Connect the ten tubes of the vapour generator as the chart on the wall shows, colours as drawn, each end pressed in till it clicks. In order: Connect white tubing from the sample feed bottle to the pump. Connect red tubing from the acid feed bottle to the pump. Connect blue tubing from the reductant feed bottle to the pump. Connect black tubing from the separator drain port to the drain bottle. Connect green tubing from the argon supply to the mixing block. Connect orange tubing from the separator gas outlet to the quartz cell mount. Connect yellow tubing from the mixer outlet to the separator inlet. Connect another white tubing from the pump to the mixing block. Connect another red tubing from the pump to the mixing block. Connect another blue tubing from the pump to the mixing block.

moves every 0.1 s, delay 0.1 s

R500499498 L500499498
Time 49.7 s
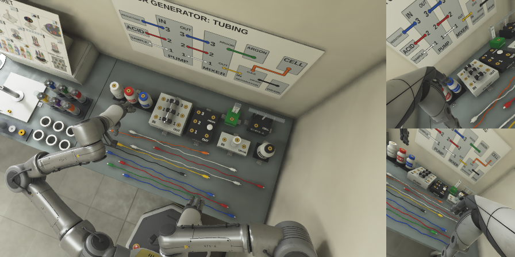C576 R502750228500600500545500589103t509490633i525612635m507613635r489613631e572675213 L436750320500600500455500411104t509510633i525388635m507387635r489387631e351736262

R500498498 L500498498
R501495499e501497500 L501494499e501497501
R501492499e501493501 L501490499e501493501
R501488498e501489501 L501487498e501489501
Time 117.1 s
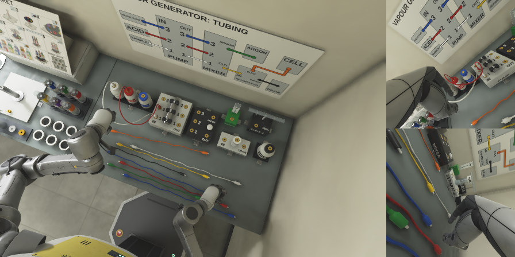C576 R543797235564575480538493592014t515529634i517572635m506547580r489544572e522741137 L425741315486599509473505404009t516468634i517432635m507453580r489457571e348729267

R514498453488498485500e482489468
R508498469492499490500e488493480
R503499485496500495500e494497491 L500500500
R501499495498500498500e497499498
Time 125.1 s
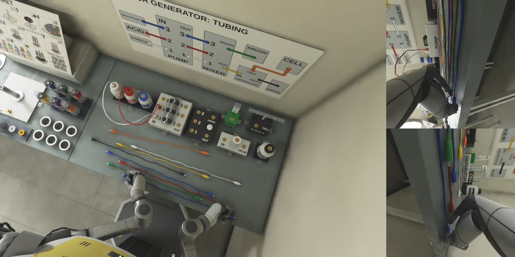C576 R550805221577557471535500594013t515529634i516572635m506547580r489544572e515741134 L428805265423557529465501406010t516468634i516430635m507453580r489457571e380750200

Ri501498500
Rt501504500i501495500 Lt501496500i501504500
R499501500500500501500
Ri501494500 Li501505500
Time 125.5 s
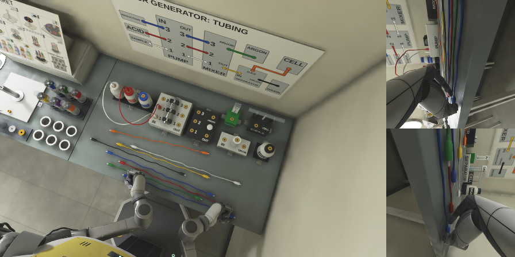C576 R550805221577557472535499594011t515531634i516571636m506547580r489544572e515741134 L428805265423557529465501406008t516466634i516431636m507453580r489457571e380750200

R499501499t501503501i501493500 Lt501497501i501506500
Rt501504500 Li501507500
Ri501491499 Lt500496500i501508499
Rt501506500i501490499 Lt501494500i501510499
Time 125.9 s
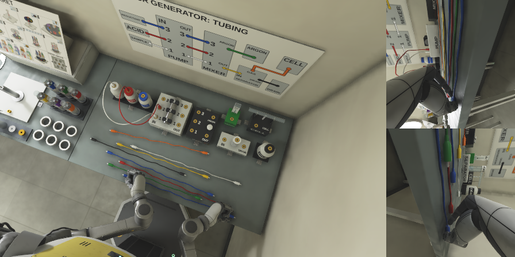C576 R549805221577558472535499594008t516533635i516569637m506547580r489544572e515741134 L428805266424557530465501407004t516463635i516433637m507453580r489457571e380750200

Ri502490499 Lt501496500
Rt501505500i502489499 Lt501490497i502511496m500500499r500500499
Rt501507499i501490498 Lt502482493i504519492m500500496r500500497
Rt501507499 Lt503474489i505525488
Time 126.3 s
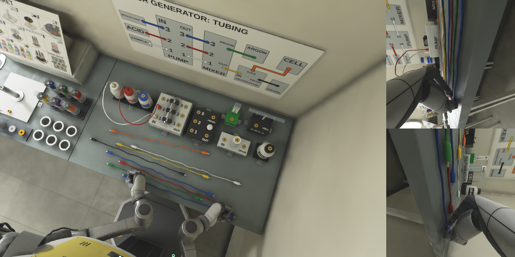C576 R549805221577557472535499594002t516536635i517563637m506547580r489544572e515741134 L428805265423557529465500406000t516462635i517438636m507453580r489457571e380750200

Rt501507498i502490497 Lt503475490m500500497r500500497
Rt502516495i503481494m500500498r500500497 Lt503475490i505526489m500500497r500500497
Rt503524491i505473489m501500496 Lt503476490m500500497r500500497
Rt503526489i506470487r500500497 Lt503476490m500500497r500500497
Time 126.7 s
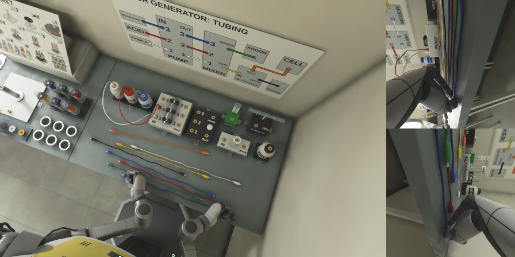C576 R549805221577557472535500594000t516537635i517560637m506547579r489544570e515741134 L428805265423557529465500406000t517460634i517439636m507453575r489456566e380750200

R500501499t503527489i506470487m500500497r500500497 Lt503476490m500500497r500499497
R499498499t503527489m500500497r500500497 L499498499t503476490m500500497r500499497
R499492500t503526490m500500497r500500497e503498498 L499493499t503475490m500500497r500499497
R498483500t503523491i505474489m500500497r500500497e503497497 L500484499t502479492i504522491m500500497
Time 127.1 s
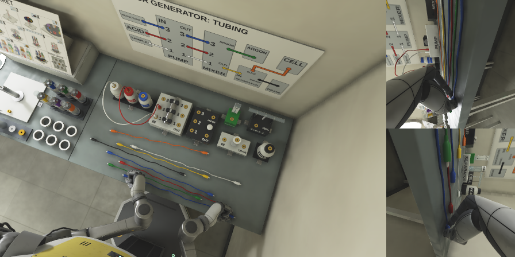C576 R549804221576558471535500594000t516538635i517559637m507547574r489544566e516741133 L428804265423557529465500406000t517461634i517439636m507452572r489456563e379750200

R497479500t501516495i503482494m500500497r500501497 L501479499t501486495i503515494m500500497r500499498
R498486500t502514496i503484495m500500497r500501497 L500486499t501488497i502513496m500499497
Rt502514496m500500497r500501497 L500495500t501487496i501514495r500498499
Rt502515495i503485495m500501497 Lt501487496i501512495
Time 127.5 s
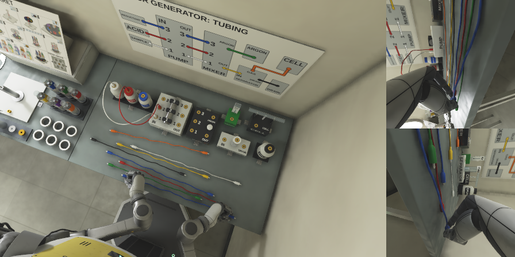C576 R549798221576558472535500594000t516536635i518559637m507547571r489545563e516740132 L429798265424558529465500406000t517462635i517439636m507452568r489454560e379750198

Rt502516495r500501498 Lt501487496
R499498500 L499499500t501487496i502512496
R498492500t503518495i501488496m500501499r500501499 L499492500500500499500t501487496e497500502
R497485501501500501500 L499484501499500498500e495500501
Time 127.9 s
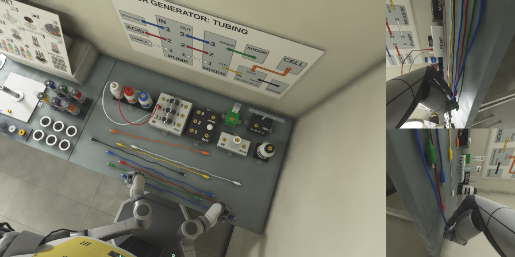C576 R549797222576558471535500594001t516535635i519557636m507548568r489546560e516740131 L429798265423557529465500406000t517461635i517438636m507451568r489453560e379750199

R496477505502499503500 L499476504499501496500
R494471510502498506500 L499470506498501494500t501486496i502514495
R488468519504497510500t504520494i501487496 L500464513496503490500t502484495i503517494
R483468528506496514500t504522493i501485495e501505511 L501463519495504487500t502482493i503519492
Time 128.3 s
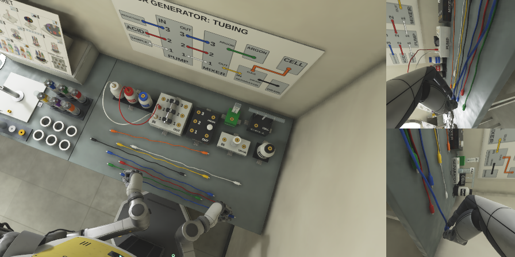C576 R547787225573564475533500594002t516535635i519557636m507549567r489546560e516739131 L429787267429564528463500407000t517461635i517438636m507451567r489453560e375749198

R479472535506496515500t504524491i502482493e502509519 L501465524495504485500t502479492i504521491
R478477539507496516500t504526491i503478492 L502468527494504483500t502477491i504523490e492501516
R477481542507496517500t504518494i503485495 L502470529494504483500t503475490i505525489e488502530
R477483542507496517500t504516495 L502471530494504484500t503475490e489502534
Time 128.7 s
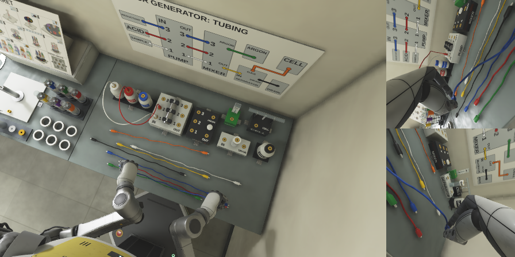C576 R537777241556581486528497596000t516538635i519560637m507549567r489546560e516744141 L431773278448582525458501409000t517461634i521439636m507451567r489453560e371750206

R476485543508496516500t503515496i500485495 L502471530495503483500t503475490e496502528
R476486543508497516500t504517495i501482494 L502471530496502482500t503475490e500502522
R477486543509498516500t504520493i502480492 L503471529497501482500t503478492i504522491e503501520
R477486543509499516500t505523492i503478492 L503472529498500483500t503481493i504519492
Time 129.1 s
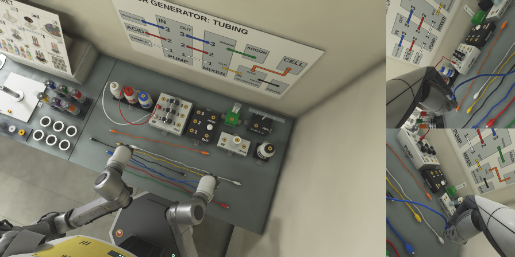C576 R526771260535594498524493597001t516537635i518559637m507549567r489546560e514749156 L433761291472594520455506411000t517461634i517439636m507451567r489453560e371750216

R477487543509500516500t505526490i504476490e493506537 L503473530498499483500t502488496i502512496
R477487544508500515500t505527489i504473488e507503537 L502474531498498483500e501499528
R477488544508500515500t506528488i502472487e511501537 L502474530497498483500e500498530
R477488544508501515500t506527489e513498537 L503475530496498483500e499496532
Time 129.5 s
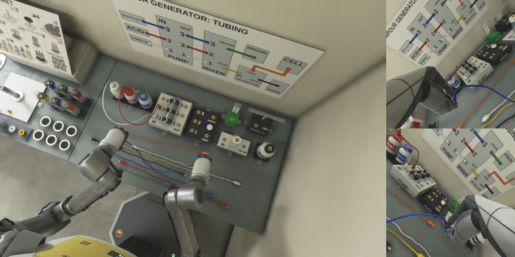C576 R515766280513599509526488596000t516538635i519560637m507549567r489546560e514750173 L436750305496599516459513410000t517461634i518438636m507451567r489453560e372750228

R477488543507501515500t506527489e517496537 L503476530496497484500e502496530
R478490543507501515500e514495537 L503479530496496484500t502486496i502514495e507496526
R477494544506502516500e510494536 L503486531495496484500t503488496i502513495e509498519
R477497544506502516500e509493535 L503494531495496485500t502486496i502514495
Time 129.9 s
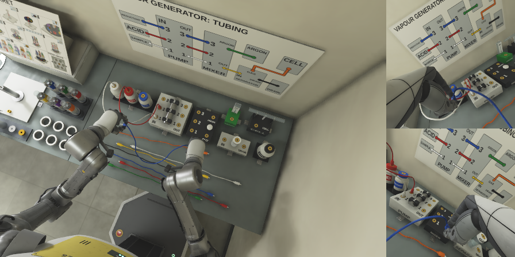C576 R504762300491598519531485594000t516538635i518560637m507549567r489546560e520748189 L438740318520598509466516407000t517461635i517438636m507451567r489453560e374749239

R478500544506502515500e510491534 L503502531495496485500t503484495i503516494
R478503545505502515500e510489534 L504507531494496485500t503481493i503518493
R478504545505502516500e513486536 L504509531494496486500t503479492i503521492e496495515
R478504545505503516500e509486536 L504510531493495486500t504477491i504523490e492494518
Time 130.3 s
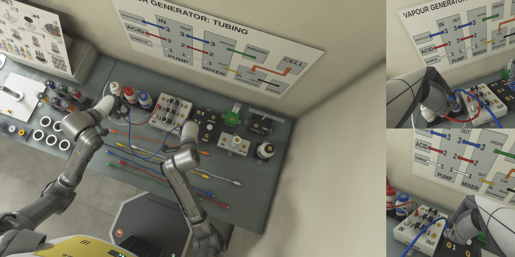C576 R493762321469592526537487592000t516538635i518560637m507549567r489546560e524744205 L441741332541591501475513404000t517461634i518439636m507451567r489453560e375747245

R478504545504503515500e506484538 L504511532493495487500t504475490i505525489
R477504545503503514500e505481542 L505510532493495489500t504475490
R478504545501503510500e501477546 L505510530494495493500t504475490
R479506544499503506500e487479546 L506512529496494496500t504475490
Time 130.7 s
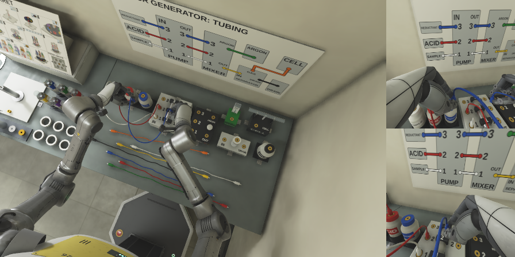C576 R482764341452582531543492590000t516538635i518560637m507549567r489546560e525736223 L443745346557582495483506402000t517461634i517439636m507451567r489453560e378745253

R481514539499503503500e473484539 L506520526498495499500
R483525532499503501500e467488531 L505528521498496501500
R488530521499502500500 L503531513499497501500
R493531512499502500500 L503531507500498501500e499499502
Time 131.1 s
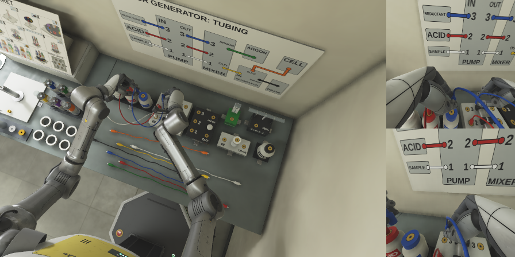C576 R473772358449581530546496589000t516538635i518560637m507549567r489546560e514730236 L445755358559580494489501401000t517461634i517439636m507451567r489453560e382744257

R498528506t503526490i505470487 L502528503e491498503
R500523503t503526490 L501522502500499501500t503475490e494498503
R501513500t503526490 L501512500t502478492i504522491e499499502
R500504498t503527490 Lt502486495i503515494
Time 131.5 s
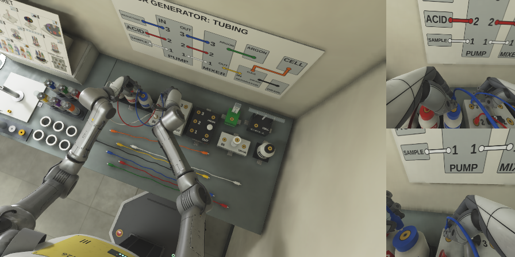C576 R471783361449581530547497588000t516538635i518559637m507549567r489546560e507729239 L446766360559581495491500400000t517461634i517439636m507451567r489453560e379743257

Rt502520493i503477491 Lt501488496i502513495
R501499498t501514496i502484495 Lt501488496
Rt501515496 Lt501488496
Rt502515495 Lt501487496i502513496
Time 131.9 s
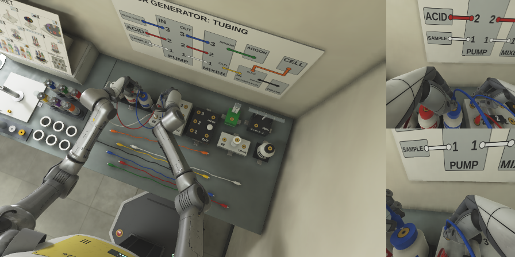C576 R471783361449581530547497588001t516537635i519559637m507549567r489546560e507729239 L446766360558581495491501400000t517461634i517439636m507451567r489453560e379743257

Rt502516495 L501499498
R502498498t502516495
L501498498
L501498498
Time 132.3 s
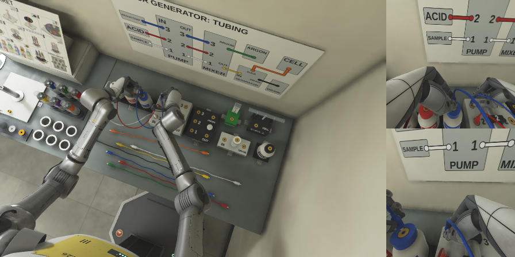C576 R472783361450581530547497588001t516536635i518559637m507549567r489546560e507729239 L446766359558581495491501400000t517461634i517438636m507451567r489453560e380743257

hold
hold
R502501499495500503500 L501501498
R503503500490500506500 L501502497501500501500
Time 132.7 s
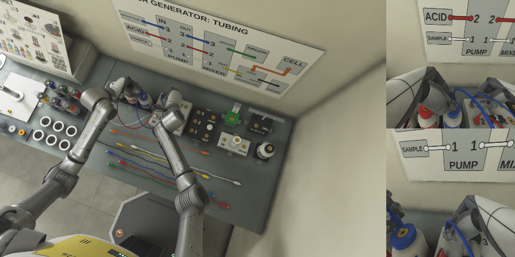C576 R472784361448581528547500588001t516536635i518559637m507549567r489546560e508728240 L446766359558581495491501400000t517461634i517438636m507451567r489453560e380744257

R503502500493500505500t502517495i503483494 L501503497502500501500
R502502498t502519494i503480493 L501503498501500500500
R501502498499500500500t502517495i503483494 L500502498
R500502498t502516495i503484494 L500501498
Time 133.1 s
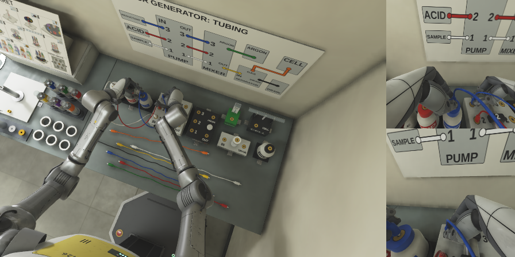C576 R472785361445580523547508588001t516536635i517559636m507549567r489546560e509726242 L447768359558581496491502400000t517461634i517438636m507451567r489453560e380744256

R500503498t502516495 L500503499
R500504498t502516495 L501504499
Rt502518494i502481493 Lt501486496i502514495
Rt502520493i502479492 L501503499t502484495i503517494
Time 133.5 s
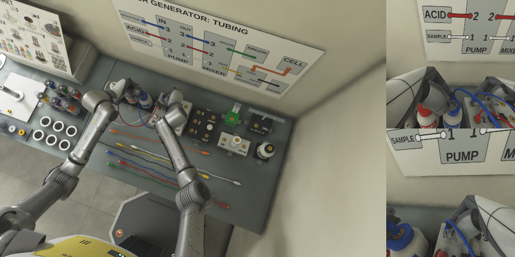C576 R472786361445580523547508588001t516537635i518559637m507549567r489546560e508725243 L446769359558581496491502400000t517461634i517438636m507451567r489453560e380744255

Rt503522492i504476490 Lt502481494i503519493
Rt503524491i502474489 Lt502479492i504521491
Rt503527490i496475488 Lt502477491i504523490
Rt503528490i502471487 Lt503474490i505526489
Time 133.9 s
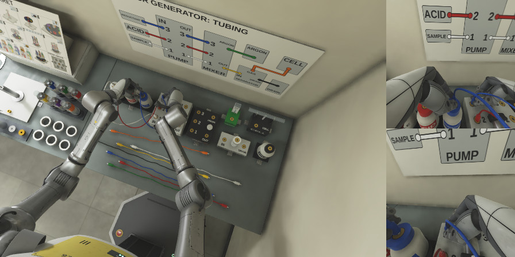C576 R472786361445580523547508588001t516537635i517558636m507549567r489546560e508725243 L446769359558581496491502400000t517461634i519439636m507451567r489453560e380744256

Rt503528489 Lt503474490i503526488
Rt503529489i505471487 Lt503475490
Rt503529489 Lt503475490
Rt504529489 Lt503475490
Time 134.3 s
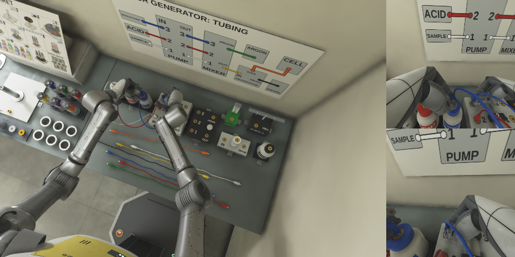C576 R472786361445580523547508588001t516536635i519557636m507549567r489546560e508725243 L447769359558581496491502400000t517461634i517439636m507451567r489453560e380744256

Rt503530489 Lt503474490
Rt503530489 Lt503474490
Rt503530489 Lt503474490
Rt503530489 Lt503475490
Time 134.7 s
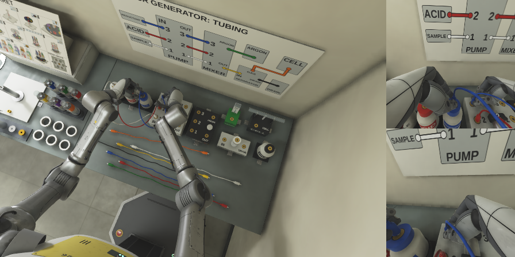C576 R472786361445580523547508588001t516535635i518557636m507549567r489546560e508725243 L447769359558581496491502400000t517461634i517439636m507451567r489453560e380744256

Rt504532487i505471486 Lt503473488i505528487
R501502498t505539482i507464480 L500503499t504466484i507534482
R501502499t505540482 Lt504465483i507535481
R501503499t505540482i507463480 L500505500t504465483
R500505498t505540482 L501506500t505465483
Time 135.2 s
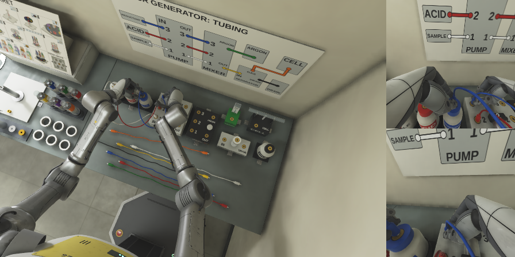C576 R472786362445580523547508588001t516535635i518556636m507549567r489546560e508725243 L446769359558581496491502400000t517460634i518439636m507451567r489453560e380744256

R501507498t505540482 L501508499t504465483
R501508499t505540481 L501509499t504465483
R501509499t505540481 L500509499t504465483
R501509499t505540482 L500510499t504465483
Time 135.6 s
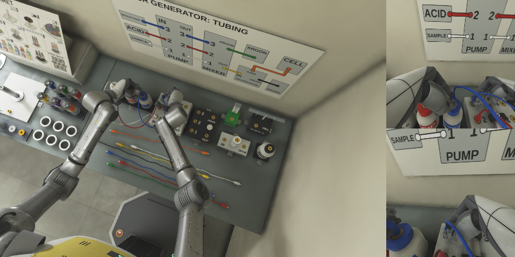C576 R472787361444580523547508588001t516536635i518557636m507549567r489546560e507725244 L446769359558581497491503400000t517460634i518439636m507451567r489453560e380744256

R501509499t505540482i507463479 L501511500t504465483
R501510499t505540482e500498502 L501511500t504465483
Rt505540482e501498502 Lt504465483
Rt505540482 Lt504465483
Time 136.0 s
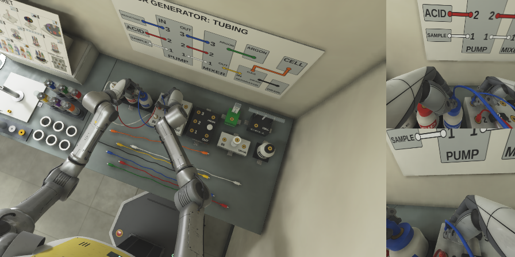C576 R472787362444580523547507588001t516536635i518556636m507549567r489546560e508724245 L446770359559581497491503400000t517460634i518439636m507451567r489453560e380744256

Rt505540482 Lt504465483
Rt505540482 Lt504465483
Rt505540482 Lt504465483
R501509498t505540482 Lt504465483
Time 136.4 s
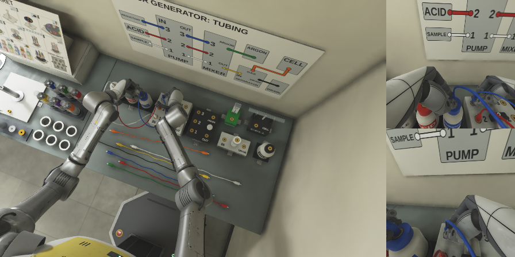C576 R472787362444580523547508588001t516536635i518556636m507549567r489546560e508724245 L446771359558581497491503400000t517460634i518439636m507451567r489453560e380744256

Rt505540482 Lt504465483
Rt505540482 Lt504465483
Rt505540482 Lt504465483
Rt505540482 Lt504465483
R500510498t505540482 Lt504465483
Rt505540482 Lt504465483
R501511498t505540482 Lt504465483
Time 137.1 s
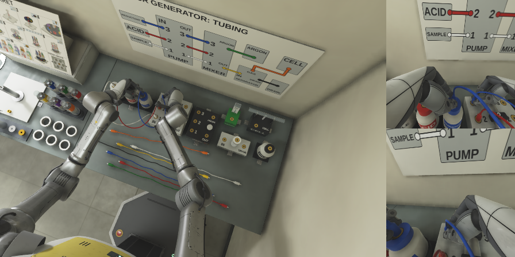C576 R472787361444580523547508588001t516536635i518557636m507549567r489546560e508724244 L446771359558581497491503400000t517460634i518439636m507451567r489453560e380744256

R500508498t505540482 Lt504465483
Rt505540482 Lt504465483
Rt505540482 Lt504465483
Rt505540482 Lt504465483
Rt505540482 Lt504465483
R501506498t505540482 L500506499t504465483
R500502498t505540482 L500502499t504465483
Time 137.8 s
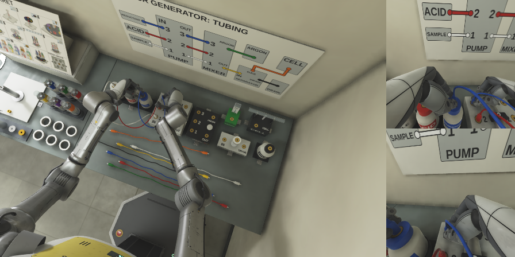C576 R472788361444580523547508588001t516536635i518557636m507549567r489546560e507724244 L446771359558581497491503400000t517460634i518439636m507451567r489453560e380744256

R500499498t505540482 L500500499t504465483
Rt505539482 Lt504465483
Rt503525491i504476490 L500500498t504467484i506534482m500500501
Rt500505499i500496499 Lt502481492i504520491m500501504r500502504
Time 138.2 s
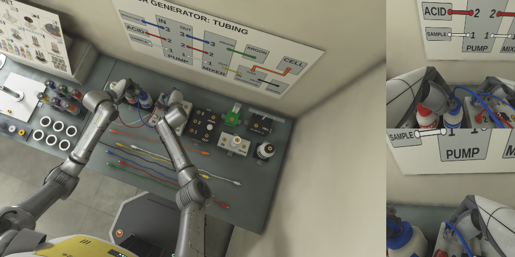C576 R472788361445580522547508588001t516536635i518557636m507549567r489546560e508725244 L446770359558581496491502400000t517460634i518439636m507451567r489453560e380744256

Rt500499500i500501500 Lt499500499i500500498m500503507r500501507
Lt498510500i497490499m500501510r500503509
Ri500501500 Lt498512500i493489499m500500507r500501506
Rt500500499 Lt498511500i496490500m500499506r500502505
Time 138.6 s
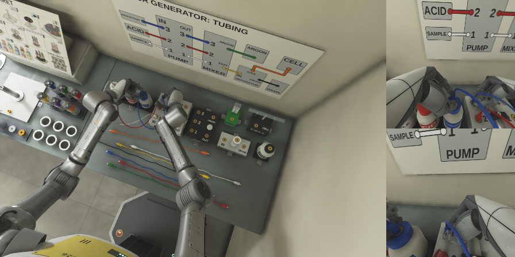C576 R472788362445580522547508588004t516533636i518558636m507549567r489546560e508725243 L446771359558581496491502400005t516465634i518434635m507454576r489456568e380744255

Rt500497499i500506500 Lt499504500i498497500
Rt499496499i498515499m500499505r500498504 Lt500500501
Rt499494499i498519497m500499506r500497507 Lt500498500i500501500
Ri497518498m500500506r500498508
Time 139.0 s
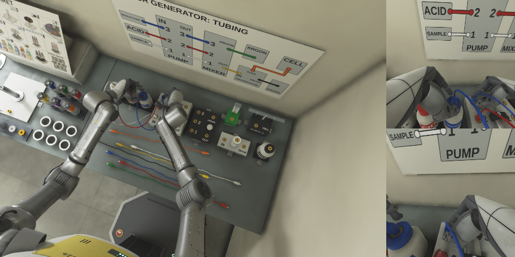C576 R472788361445580522547508588010t515530635i517565637m507548570r489545562e508725243 L446771359558581496491502400015t515472634i516428635m507453580r489457572e380744255

Rt500499500i499505499m500500503r500499507 Lt500499500
Rt500502500i500497501m500500502r500500506
Rm500500502
Rm500500502r500500504
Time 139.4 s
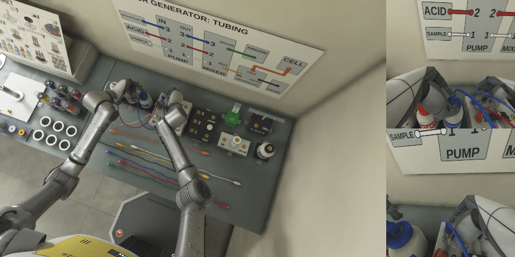C576 R472788361445580522547508588016t515528634i516574635m507548574r489543571e508725243 L446771359558581496491502400014t515470634i516428635m507453580r489457572e380744255

Rt500501500i500498500m500500502
Rm500500502
Rm500500502
Rm500500502r500501500
Rm500500502
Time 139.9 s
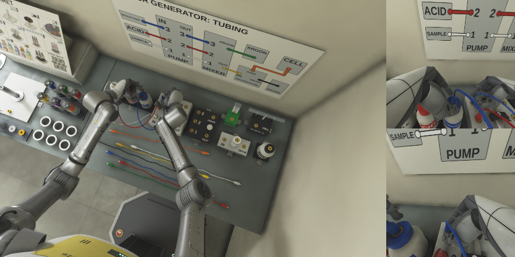C576 R472788361445581522547508588014t515529634i516572635m507547579r489544572e508725243 L446771359558581496491502400014t515470634i516428635m507453580r489457572e380744255

Rm499500502
Rr500500499
R502498498m500500501 L498495499
R504494497m500500501 L491485499
R507489495 L485474498500500501500
R510484494 L483462495501500504500
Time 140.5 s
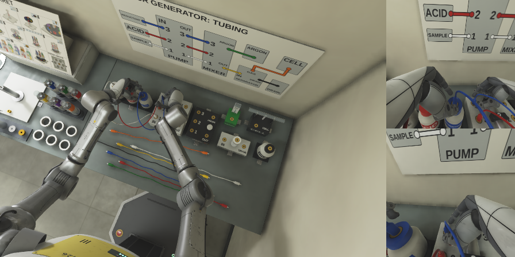C576 R473786361445580522547508588014t515529634i516572635m507547580r489544572e511726242 L444767359558581496491502400014t515470634i516428635m507453580r489457572e377744256

R511483493 L483456490502501508500
R509483491500499499500 L481459483503502513500
R507487490499499497500 L480468479504503517500
R504491488498499495500 L479478477504503518500
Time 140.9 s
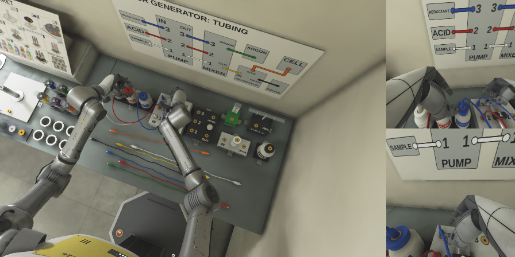C576 R477780358446581522547507588014t515529634i516572635m507547580r489544572e518727239 L435750354545589499489504401014t515470634i516428635m507453580r489457572e370742258

R501495486498499494500t500501500i500499500 L479487477503503519500
R502497484497499493500t501506499i501494499m500500499r500500499 L479492477503503519500
R502498484497499493500t500501500i500499500m500500501 L479495476504503519500
R502498484497499493500m500500501e508500497 L479496476504503519500
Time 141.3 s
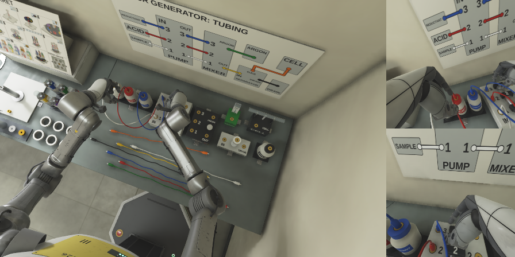C576 R479778352454587518547506588009t516532634i517569635m507547580r489544571e520729236 L424745345520598503484507402014t515470634i516428635m507453580r489457572e361740257

R501498483497499493500m500500501e508500497 L479496477503502519500
R502498484497499493500r500500501 L479498477503502519500
R502499484497498493500 L480500476504503519500
R501499483497498493500 L479503476504503519500
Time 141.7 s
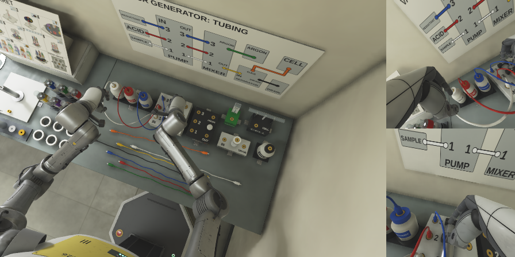C576 R480778345463592514546505588012t515531634i517571635m507547581r489544571e524729234 L414744336493599509479507403014t515470634i516428635m507453580r489457572e354738255

R501499483497499493500 L479508476503502519500
R502499483497499493500 L479515476503502519500
R502499483497499493500 L479523476504503519500
R501499482497499492500 L479530477504503519500e479495482
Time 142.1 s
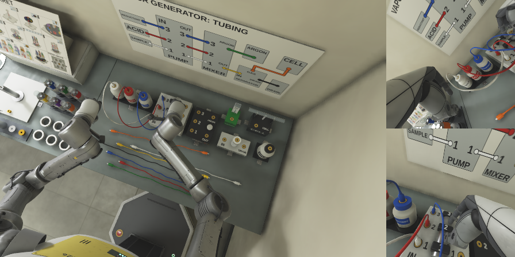C576 R481778338473596510545504589012t515531634i517571635m507547581r489544572e525731231 L403749326466593516474507404014t515470634i516428635m507453580r489457572e345737248

R501499481497498491500 L480536478503502518500e481496482
R501499480496498491500 L481543479503502517500e486498480
R502500479496499491500 L483547480503502515500e490500479
R502501479496499490500 L484549481503502514500e493501481
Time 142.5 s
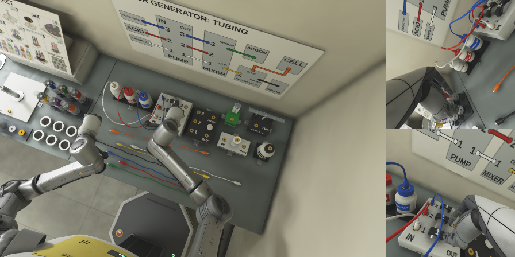C576 R481778330486599505544502590012t515531634i517571635m507547581r489544572e526731229 L394766317443579522469504405014t515470634i516428635m507453580r489457572e338736239

R502502479496498490500 L484548482503502514500e496501484
R502504479496498491500 L484547483503502513500e499502487
R502505481496499492500 L485544484503502512500e502503490
R501504483497499493500 L488538485502501511500e504504493
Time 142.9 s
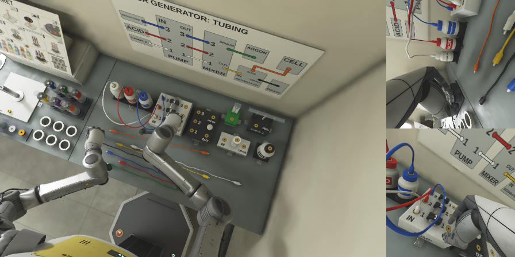C576 R483780321500600499542501591012t515531634i517571635m507547581r489544572e527732227 L386786310429565527466501406014t515470634i516428635m507453580r489457572e337737233

R501502488498499494500 L491528489502501508500
R501501494 L496513494
hold
hold
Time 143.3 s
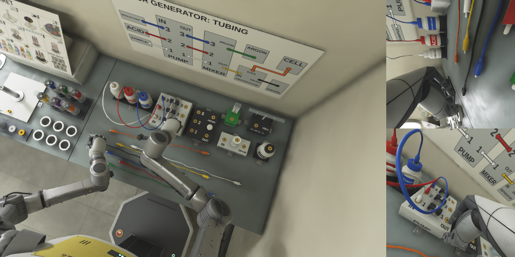C576 R483781317507600497541500591012t515531634i517571635m507547581r489544572e526733227 L382796307424557530464501407014t515470634i516428635m507453580r489457572e339738231

L500499499
R501500498
R503504493499500497500
R508513483498499490500e491510488
